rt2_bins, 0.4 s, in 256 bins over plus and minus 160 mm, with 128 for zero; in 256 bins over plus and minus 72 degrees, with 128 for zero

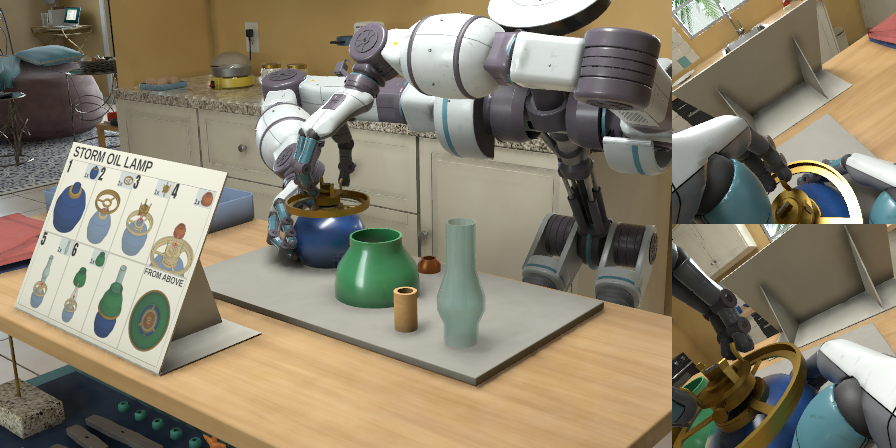R 642 -239 916, 23 86 -45, 97 -26 0, 119, tips 21 -19 149, 30 134 152, 6 125 155. L 641 -222 1023, -1 -2 -100, -98 22 1, 64, tips 21 -16 153, 34 -100 155, 9 -100 155. Camera 1973 732 1418, -79 -55 -28, -56 82 -4

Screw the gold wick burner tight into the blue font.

0 128 128 128 128 128 128 12 128 128 128 128 128 128 128 128 128 130 127 127 128 129 210 118 128 128 128 128 128 128 128 128 128
